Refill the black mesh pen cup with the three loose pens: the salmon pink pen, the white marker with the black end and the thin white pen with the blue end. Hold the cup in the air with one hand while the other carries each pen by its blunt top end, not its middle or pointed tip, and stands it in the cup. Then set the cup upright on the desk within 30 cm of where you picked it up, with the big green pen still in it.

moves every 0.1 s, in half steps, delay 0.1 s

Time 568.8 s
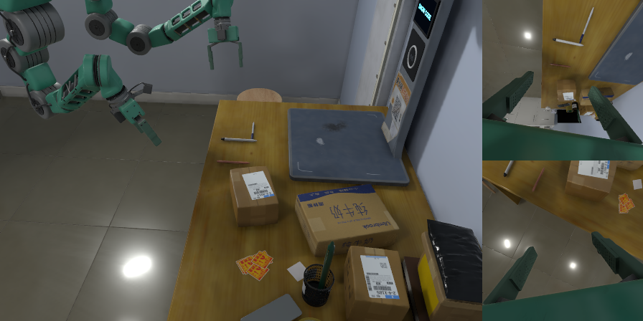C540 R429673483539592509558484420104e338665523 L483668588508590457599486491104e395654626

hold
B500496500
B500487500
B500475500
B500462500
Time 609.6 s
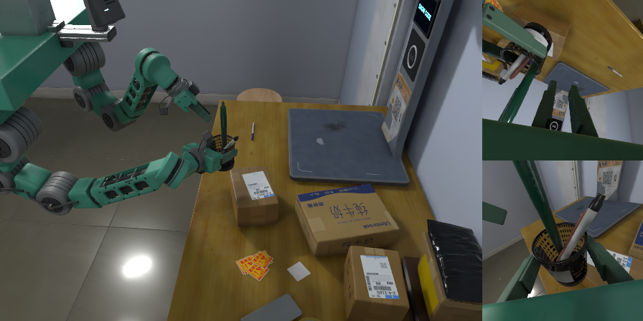C540 R485685486551531580584500446075e365698446 L475675509559580509472510595023e385692544

L521562596494466513500
L525562595496468511500
L529562593495468509500
L532564590497468509500
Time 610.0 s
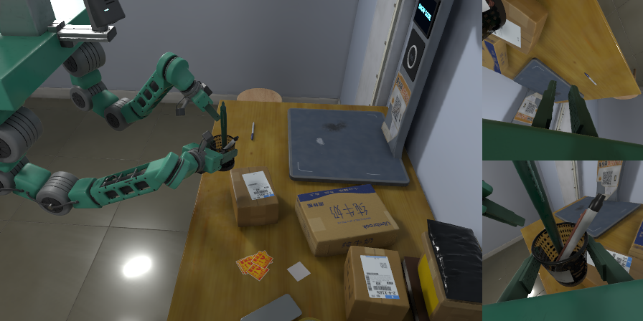C540 R485685486551531580584500446075e365698446 L480688529549585519449511585023e386697550

L534564590497468509500
L538562587499468506500
L539564585499468506500
L541564583499470506500
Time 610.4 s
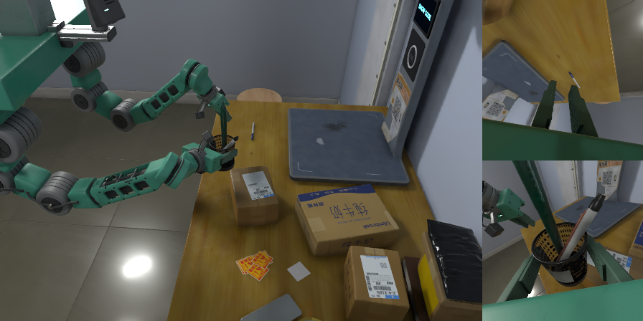C540 R485685486551531580584500446075e365698446 L488702548538588528430508570023e390700555

L543564580501468506500
L545564580503466504500
L546564576503464504500
L548566576503462504500
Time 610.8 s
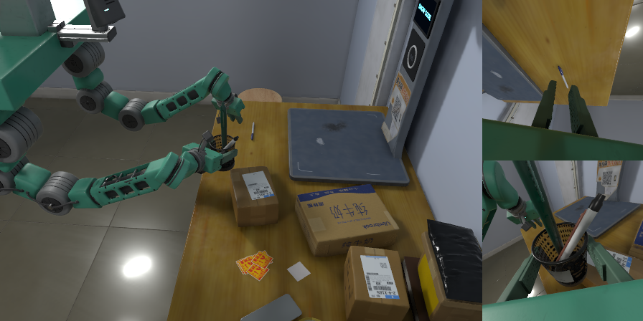C540 R485685486551531580584500446075e365698446 L497716565527589537414505551023e397701558

L550568571505458503500
L546568564507454503500
L538566551508454501500
L530562536508460501500
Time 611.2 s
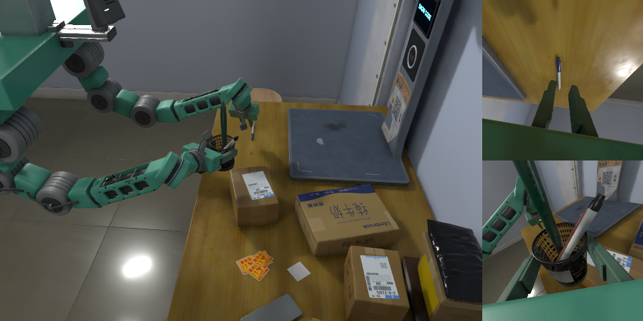C540 R486685486551531580584500446075e365698446 L506730579510588546402500521023e409698560

L519552521506472501500
L509536509504486499500
L502522502
hold
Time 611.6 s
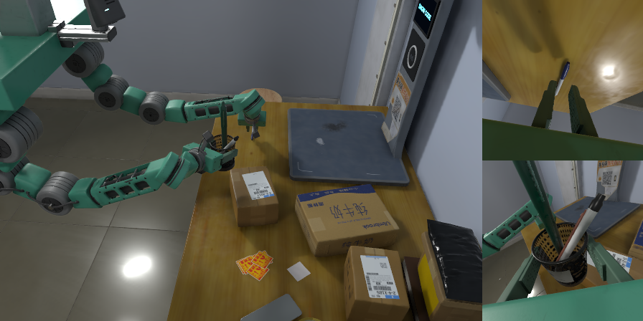C540 R485685486551531580584500446075e365698446 L509739582503587550400499507023e414696560

hold
hold
hold
hold
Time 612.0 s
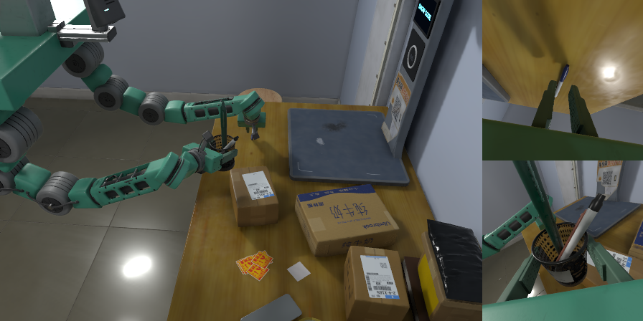C540 R485685486551531580584500446075e365698446 L509739582504587550400500507023e413696560

L500504500
L502508500
L502514500
L502520500
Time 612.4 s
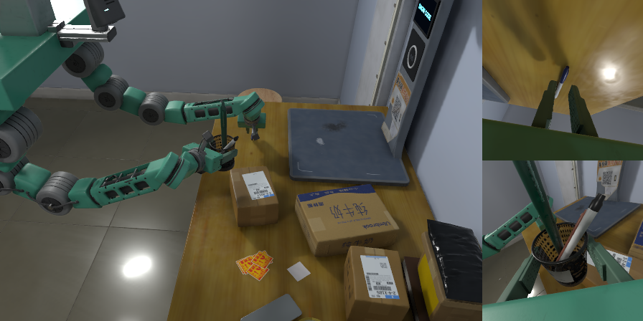C540 R485685486551531580584500446075e365698446 L509741581504587550400500507023e414696560

L500524500
L500522500
L500518500
L500512500
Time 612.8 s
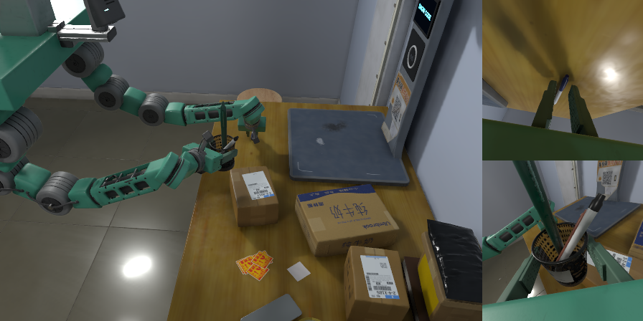C540 R485685486551531580584500446075e365698446 L509745582503586550400500507023e413697560

L502506500500502498500
hold
hold
hold
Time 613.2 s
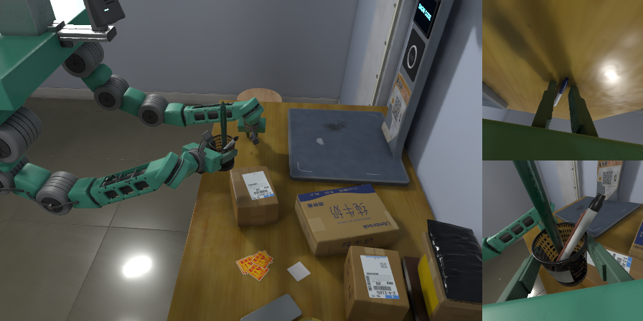C540 R485685486551531580584500446075e365698446 L509746581504586550400500508023e413698560

L500502500500500500477
hold
hold
hold
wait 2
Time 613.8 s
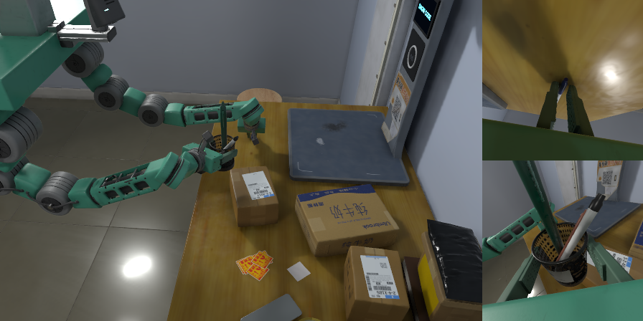C540 R485685486551531580584500446075e365698446 L509746581504586550400500508010e413698560

hold
hold
hold
hold
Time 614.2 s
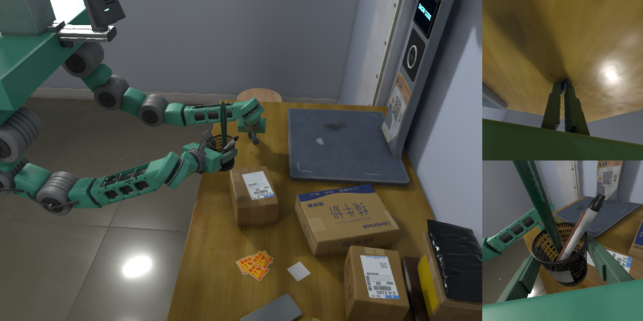C540 R485685486551531580584500446075e365698446 L509746581504586550400500508009e413698560

L500490498
L497476496
L494456487
L490442473498498498500
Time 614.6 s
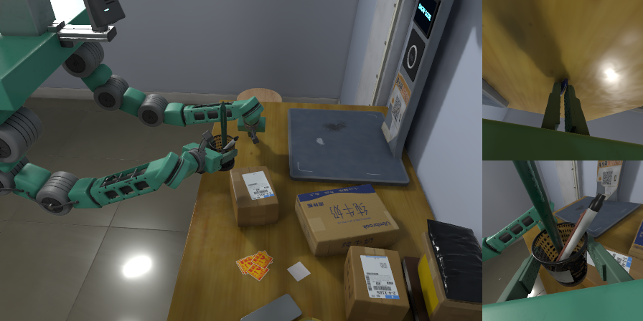C540 R485685486551531580584500446075e365698446 L509742581505587550400501508009e412697560

L485428456495496493500
L479422443492494489500
L474422435489492483500
L475424429485492480500
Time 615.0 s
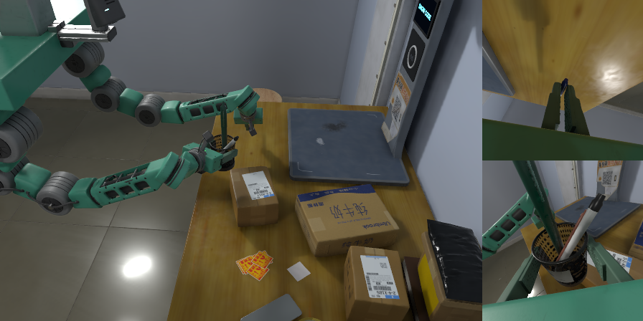C540 R485685486551531580584500446075e365698446 L505727571509588546400508505009e409697557

L474424425480490475500
L476426425478486473500
L476426421475486471500
L478426421475486471500
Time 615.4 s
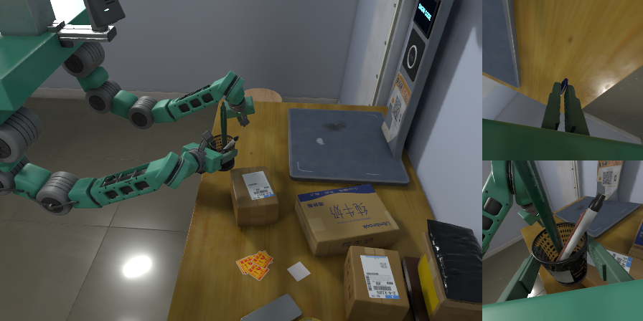C540 R485685486551531580584500446075e365698446 L500711555523591535404526495009e403697554

L476426421473486472500
L476426423474486474500
L476428423474488476500
L476428421472488478500e491492481
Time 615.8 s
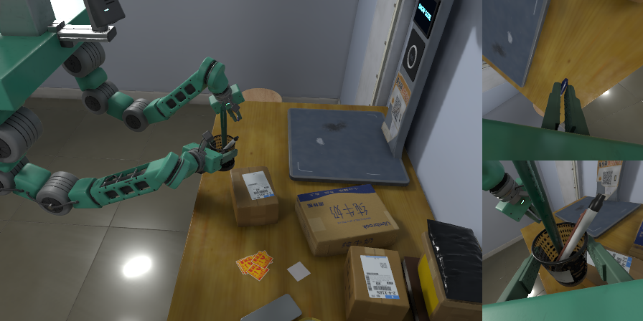C540 R485685486551531580584500446075e365698446 L495695539539590521412543479009e400698550

L473426419470488478500e491490479
L473426419470490478500e492490477
Re500500500 L475428419468490479500e498496474
L475426419466488479500
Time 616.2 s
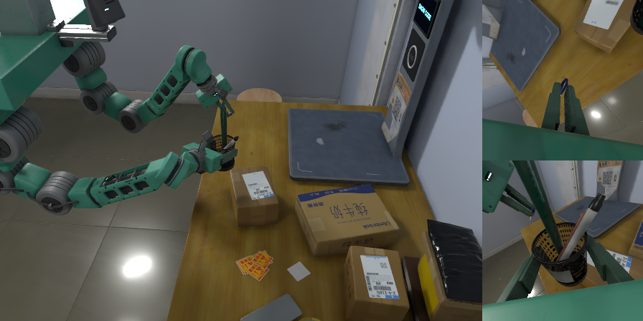C540 R485685486551531580584500446075e365698446 L489680522552585506423550462009e399696545

L473424419464488479500
L473424417463490481500
L473426415458492480500
L475428415455492481500
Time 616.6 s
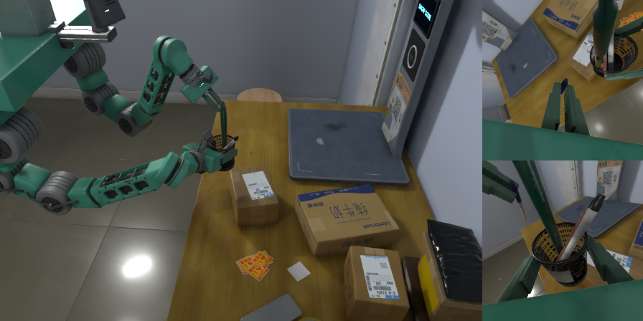C540 R485685486551531580584500446075e365698446 L483663504564576489434548442009e399695538

L475430415446490480500
L475434419440492481500
L479448428439494483500
L485464442441496485500
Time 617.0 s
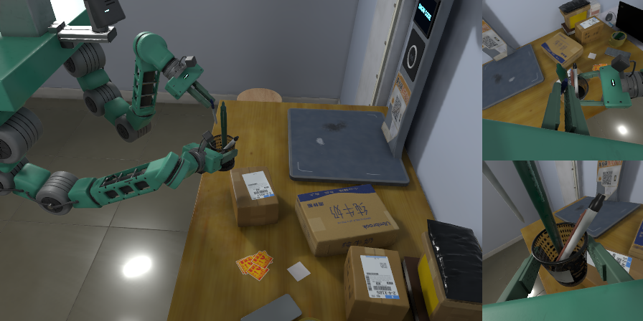C540 R485685486551531580584500446075e365698446 L478649487575557467444529423009e398700533

L494486458450498488500
L498502474462498492500
L500512486477500495500
L501512494490500498500
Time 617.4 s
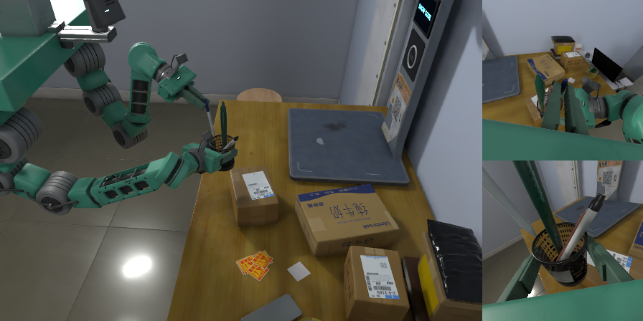C540 R485685486551531580584500446075e365698446 L476647479580538453447507416009e392708536

hold
L502502500
hold
hold
L502508500
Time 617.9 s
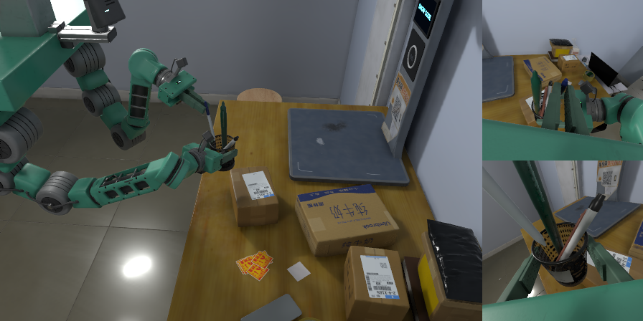C540 R485685486551531580584500446075e365698446 L476648478580536452447505415009e392709537

L504520499
L506536499
L508550499
L510558498
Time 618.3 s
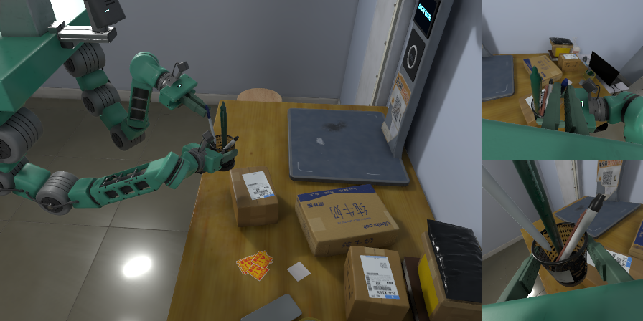C540 R485685486551531580584500446075e365698446 L477652478580536452447505415009e390711539

L510564498
L510560498
L510558498
L508546499
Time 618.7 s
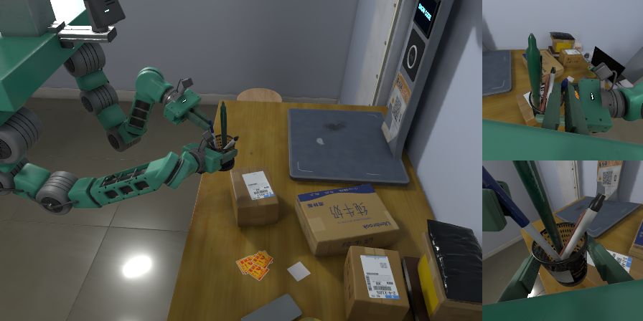C540 R485685486551531580584500446075e365698446 L479666477580536452447505415009e382718545

L506534499
L504520499
L502514500
hold
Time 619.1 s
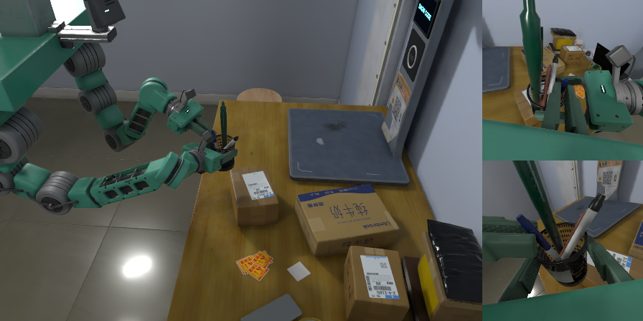C540 R485685486551531580584500446075e365698446 L480673477580536452447505415009e379720548

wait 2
L500500500502500500513
hold
L502500500500500500500
hold
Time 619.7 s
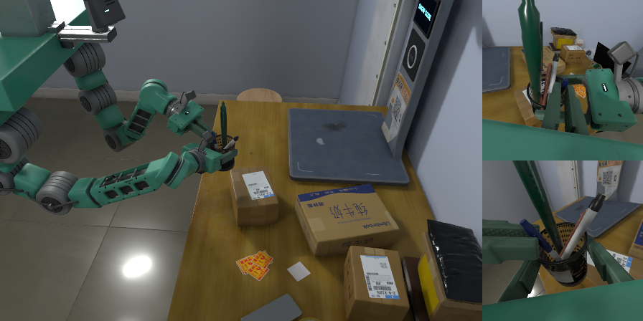C540 R485685486551531580584500446075e365698446 L480674477580536452447505415012e379720548

L500500500
hold
hold
hold
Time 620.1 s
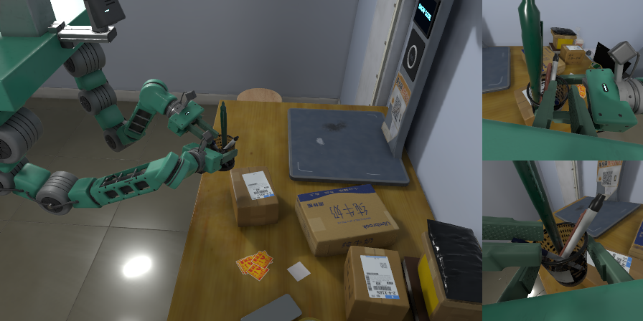C540 R485685486551531580584500446075e365698446 L480674477580536452447505415022e379720548

L498496500
L493490505
L484480513
L475470520
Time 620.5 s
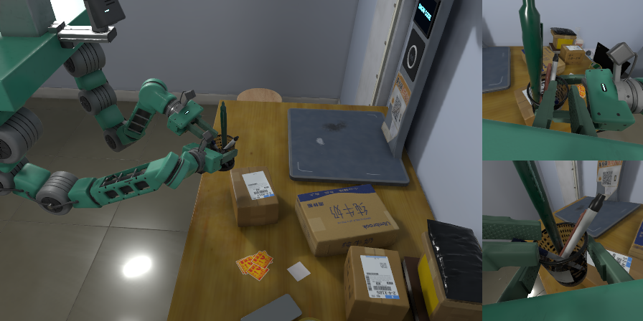C540 R485685486551531580584500446075e365698446 L479672478580536452447505415022e379720548

R502500498502500500500 L471462533
R507500491504502501500 L471458549
R511498482504502501500 L476460566
R518498473504504501500 L480464580
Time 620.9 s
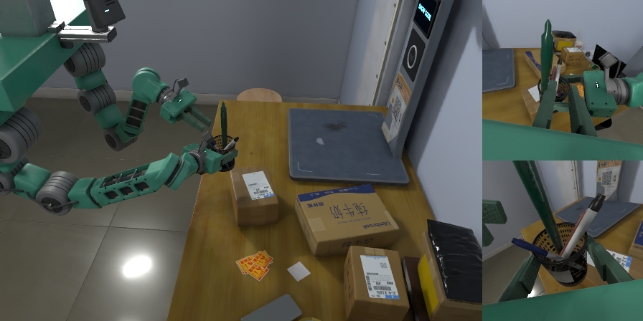C540 R486685484552530580584502445075e366698446 L473664486580536452447505415022e380719549

R525500464502506500500 L486470581
R531502455500508500500 L491476574
R537502442498510500500 L493482558
R544502430498512500500 L496488539
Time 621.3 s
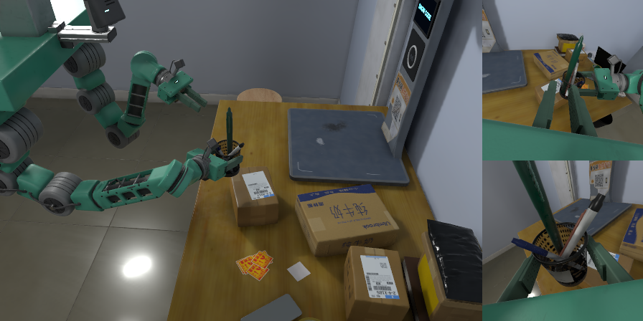C540 R492685476555530578581503442075e370697444 L470658503580536452447505416022e381719554

R549502422498514498500 L499492520
R556504414498516498500 L499496508
R559508410498516498500
R560510406498516498500
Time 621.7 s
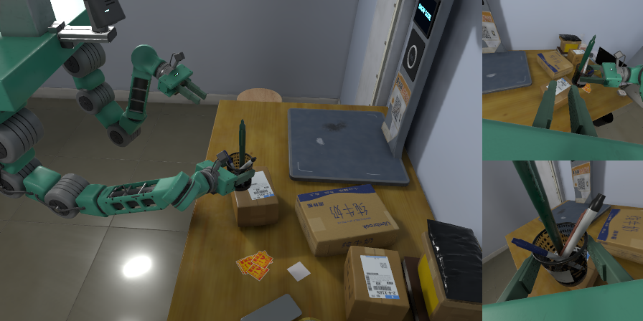C540 R502686459562530572575501434075e377695439 L470657507580536452447505416022e381719555

R560512404498518498500
R560514406498518498500
R561520408500520500500
R561522410500520500500
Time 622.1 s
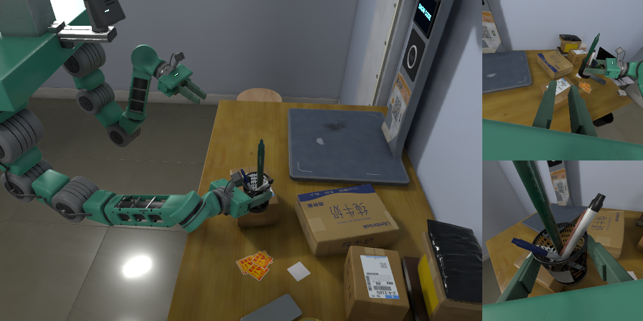C540 R515689439571531564567500426075e386691433 L470657507580536452447505415022e381719555

R561528412498520500500
R561532412498520498500
R562540416498520498500
R562546419500522498500
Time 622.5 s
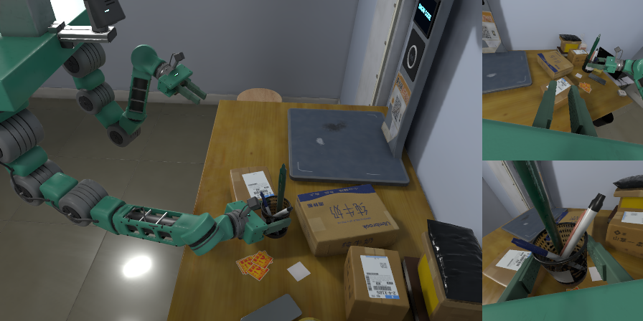C540 R528695420579531553556499417075e394688426 L470657507580536452447505415022e381719555

R563552425500522498500
R560558432498522498500
R555562439498522498500
R551564448500522500500
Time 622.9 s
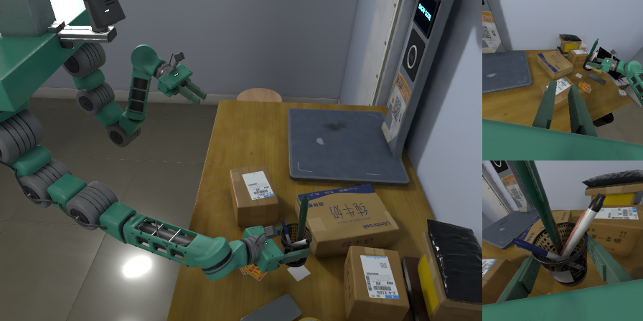C540 R540707405586530541544498410075e402685421 L470657507580536452447505415022e381719555

R546564456500520500500
R541560467500518498500
R533554475500514500500
R526550482502512500500
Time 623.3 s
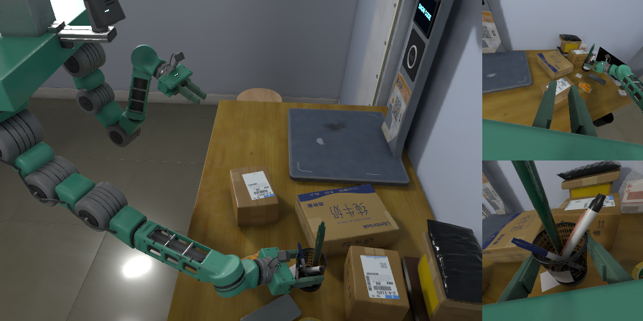C540 R550720396591530529531498405075e409682418 L470657507580536452447505415022e381719555

R521540489502510500500
R515534494502508502500
R510522496500506502500 L500500502
R504514499
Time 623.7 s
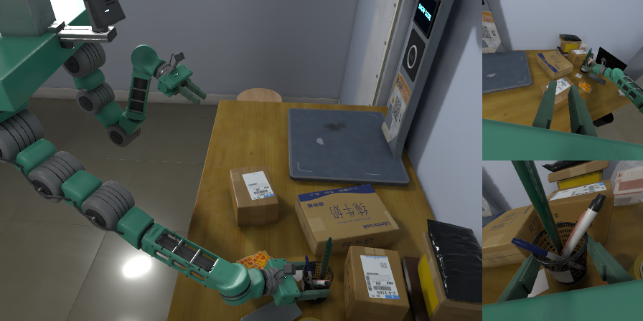C540 R553727394592530524525500403075e413680417 L470657507580536452447505415022e381719555

R500510500
R500504500e500506500
Re498508500 Le502502500
hold
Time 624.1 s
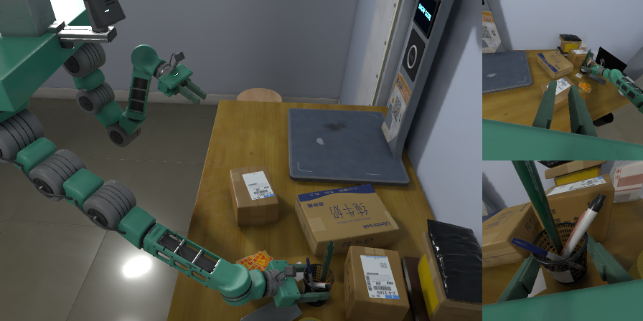C540 R554729393593530523524500403075e414681417 L470657507580536452447505415022e381719555

hold
hold
R500502500500500502524
hold
hold
